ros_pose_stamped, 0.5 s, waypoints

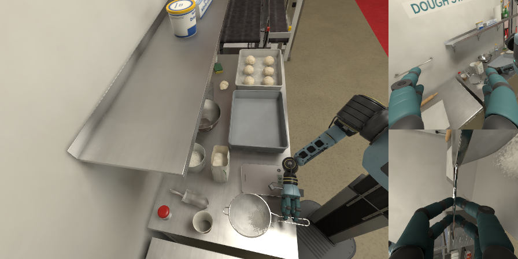R 327 -156 122, 69 68 -24, -13 -22 -97, 0, tips 19 -5 129, 19 10 131, -19 9 130, -19 -6 130. L 357 356 672, 37 -92 -12, -88 -30 -36, 112, tips 19 66 131, 19 -66 131, -19 -66 131, -19 66 131. Camera 668 -130 1050, -23 -57 -79, -83 54 -14
right_pose: {position: {x: 0.3267, y: -0.1557, z: 0.1224}, orientation: {x: -0.738, y: 0.279, z: -0.255, w: 0.560}}
right_gripper: {position: 0.0000}
right_thumb: {thumb_x: 0.0186, thumb_y: -0.0051, thumb_z: 0.1290}
right_index: {index_x: 0.0186, index_y: 0.0096, index_z: 0.1311}
right_middle: {middle_x: -0.0186, middle_y: 0.0085, middle_z: 0.1295}
right_ring: {ring_x: -0.0186, ring_y: -0.0064, ring_z: 0.1303}
left_pose: {position: {x: 0.3569, y: 0.3563, z: 0.6725}, orientation: {x: 0.531, y: -0.526, z: 0.608, w: 0.267}}
left_gripper: {position: 0.1117}
left_thumb: {thumb_x: 0.0186, thumb_y: 0.0661, thumb_z: 0.1310}
left_index: {index_x: 0.0186, index_y: -0.0662, index_z: 0.1310}
left_middle: {middle_x: -0.0186, middle_y: -0.0662, middle_z: 0.1310}
left_ring: {ring_x: -0.0186, ring_y: 0.0662, ring_z: 0.1310}

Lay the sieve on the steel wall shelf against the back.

right_pose: {position: {x: 0.3338, y: -0.2060, z: 0.3070}, orientation: {x: -0.759, y: 0.149, z: -0.168, w: 0.612}}
right_thumb: {thumb_x: 0.0186, thumb_y: 0.0104, thumb_z: 0.1204}
right_index: {index_x: 0.0186, index_y: -0.0219, index_z: 0.1112}
right_middle: {middle_x: -0.0186, middle_y: -0.0165, middle_z: 0.1145}
right_ring: {ring_x: -0.0186, ring_y: 0.0224, ring_z: 0.1104}
left_pose: {position: {x: 0.3565, y: 0.3557, z: 0.6739}, orientation: {x: 0.531, y: -0.526, z: 0.608, w: 0.266}}
